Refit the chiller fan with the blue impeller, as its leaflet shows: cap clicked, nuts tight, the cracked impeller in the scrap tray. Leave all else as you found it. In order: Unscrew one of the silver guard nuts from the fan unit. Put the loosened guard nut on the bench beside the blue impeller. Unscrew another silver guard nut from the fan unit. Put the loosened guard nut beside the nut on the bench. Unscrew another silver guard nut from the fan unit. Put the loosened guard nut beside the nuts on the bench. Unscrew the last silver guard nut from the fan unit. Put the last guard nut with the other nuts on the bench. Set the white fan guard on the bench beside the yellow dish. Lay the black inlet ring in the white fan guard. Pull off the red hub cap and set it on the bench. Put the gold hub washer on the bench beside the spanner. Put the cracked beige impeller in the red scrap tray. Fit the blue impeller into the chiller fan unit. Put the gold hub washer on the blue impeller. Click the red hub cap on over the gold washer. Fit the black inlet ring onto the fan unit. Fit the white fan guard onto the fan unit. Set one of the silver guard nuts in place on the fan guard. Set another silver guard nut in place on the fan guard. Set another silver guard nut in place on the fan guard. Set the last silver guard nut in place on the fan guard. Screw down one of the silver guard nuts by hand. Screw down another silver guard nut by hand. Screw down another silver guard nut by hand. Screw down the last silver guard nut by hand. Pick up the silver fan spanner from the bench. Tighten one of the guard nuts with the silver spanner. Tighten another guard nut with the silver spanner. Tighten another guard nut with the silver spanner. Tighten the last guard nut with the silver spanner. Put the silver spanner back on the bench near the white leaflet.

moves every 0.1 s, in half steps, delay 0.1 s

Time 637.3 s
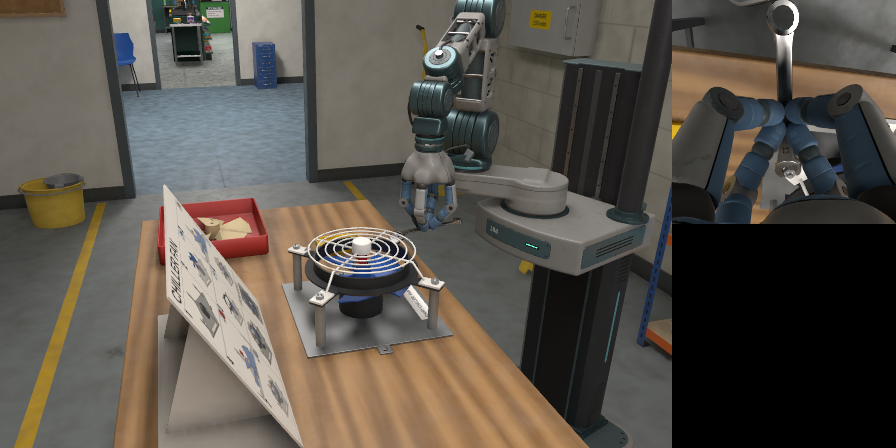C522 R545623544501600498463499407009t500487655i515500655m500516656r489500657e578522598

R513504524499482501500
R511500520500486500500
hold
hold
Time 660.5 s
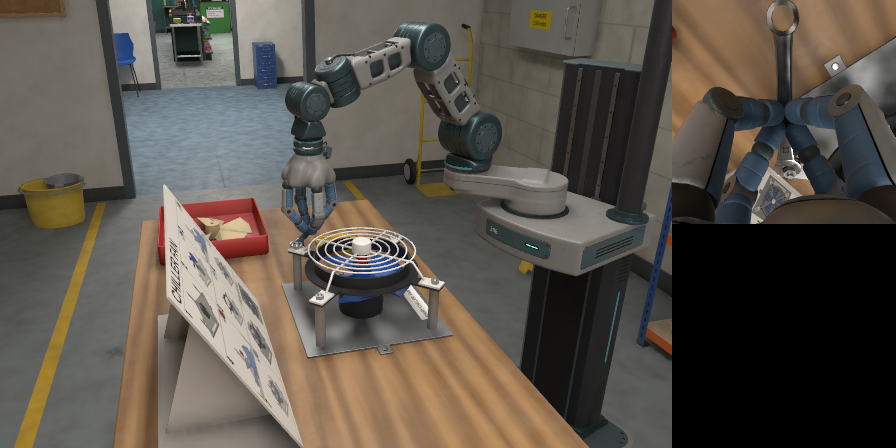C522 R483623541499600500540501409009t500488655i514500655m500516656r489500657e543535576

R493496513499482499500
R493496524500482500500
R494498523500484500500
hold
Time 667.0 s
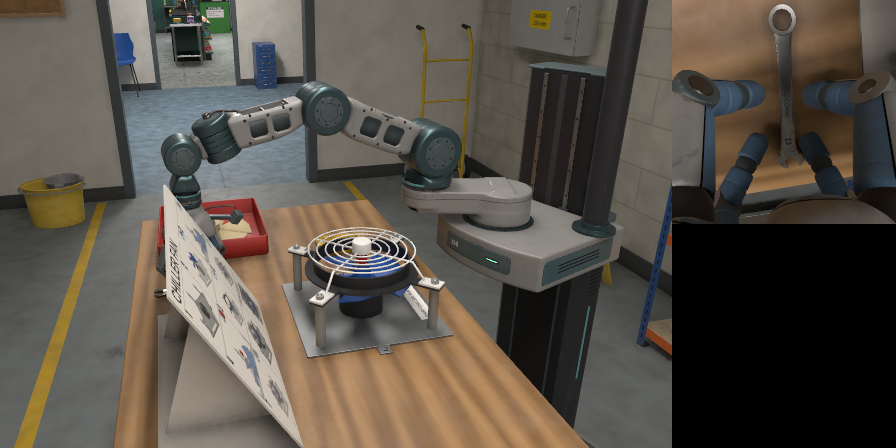C522 R425640523500600500429499430050t500465658i535500657m500534658r465500657e492559546

R534400551e538432547
R548392554e549422547
R559396548e559424546
R563406541e561434541
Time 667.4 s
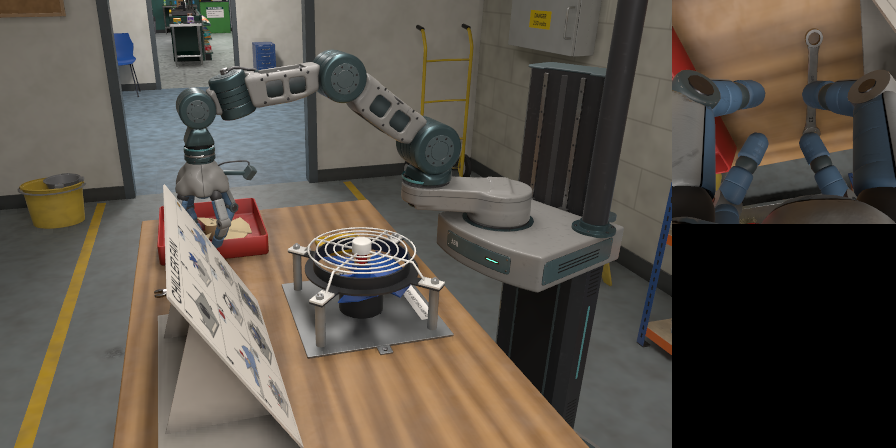C522 R434618533499600499429499430050t500465658i535500657m500534658r465500657e502543556

R556424534e554450534
R548444526e542464526
R531466514
R514486506
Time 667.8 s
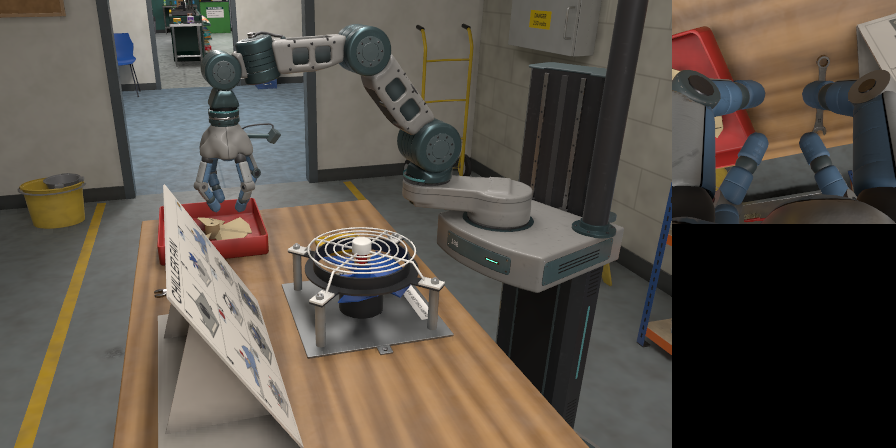C522 R443606539499600499429499430050t500465658i535500657m500534658r465500657e511536562

hold
R500500500501500499500
R500500500
hold
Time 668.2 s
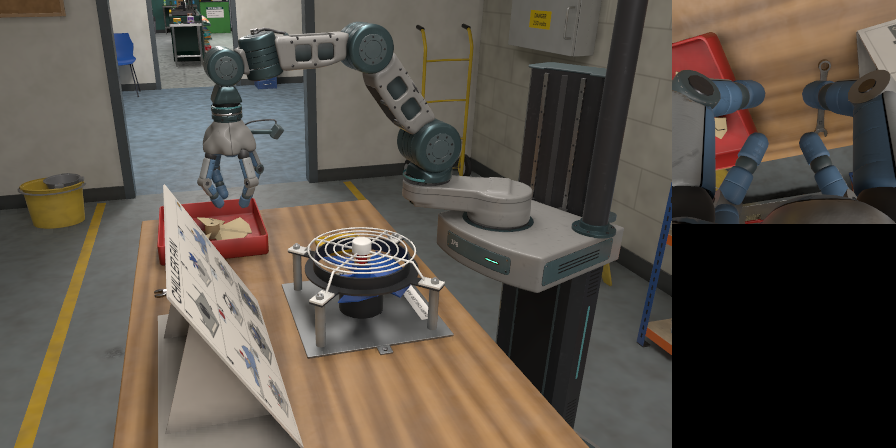C522 R444605539500600500429500430050t500465658i535500657m500534658r465500657e513535562

hold
hold
hold
hold
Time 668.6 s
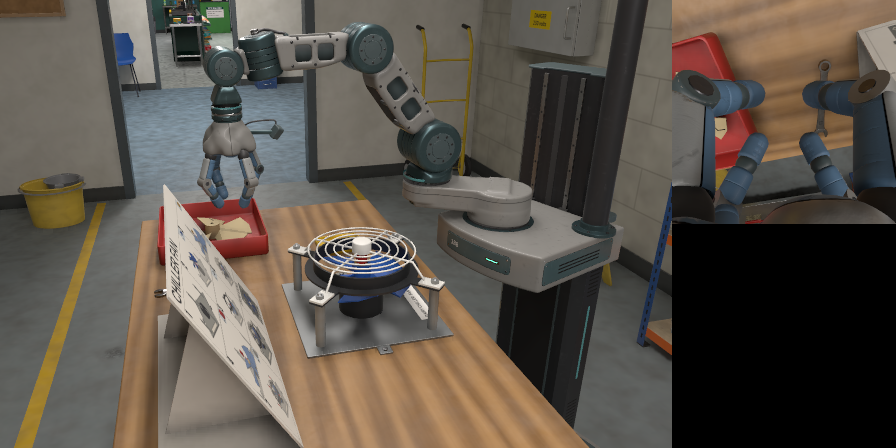C522 R444606539500600500429500430050t500465658i535500657m500534658r465500657e513535562

hold
hold
hold
hold
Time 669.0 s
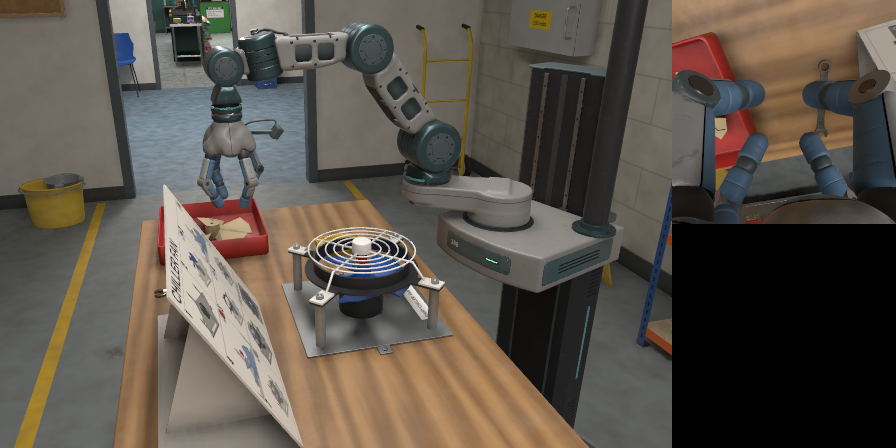C522 R444606539500600500429500430050t500465658i535500657m500534658r465500657e513535562

done
